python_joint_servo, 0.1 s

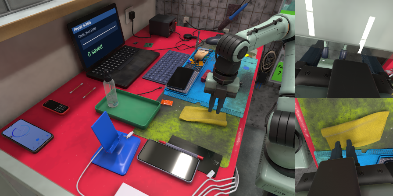R joints 5 -64 -28 131 -38 86 -39, -51 -399 42, 1 -2 -100, 17 -99 2, 15. L joints -45 28 -3 65 -23 90 41, 361 -41 97, 0 0 -100, 0 -100 0, 94. Torso joints 59. Camera 509 -347 522, -67 -37 -64, -47 88 -2
right.servo_j([0.080, -1.122, -0.481, 2.294, -0.669, 1.499, -0.688])
right.gripper.move(0.015)
left.servo_j([-0.788, 0.492, -0.048, 1.142, -0.394, 1.565, 0.716])
left.gripper.move(0.094)
torso.move(0.059)

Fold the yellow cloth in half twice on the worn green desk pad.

right.servo_j([0.139, -1.157, -0.352, 2.381, -0.592, 1.489, -0.618])
